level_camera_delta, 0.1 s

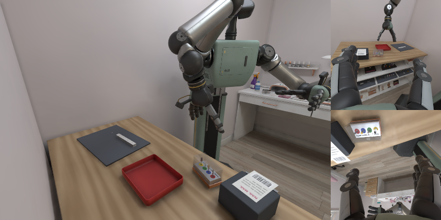R 159 251 577, 33 93 15, -39 -1 92, 126, tips 0 -75 145, 23 74 146, 0 74 147, -23 74 147. L 544 187 663, -97 7 -25, -25 -5 97, 126, tips 0 76 145, 23 -74 147, 0 -74 147, -23 -74 147. Base. Camera 453, 0 33 94, 100 1 0

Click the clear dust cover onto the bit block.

R501489518500500499500t500500500i500499500m500499500r500499500 L500500499500500500500 B500500500
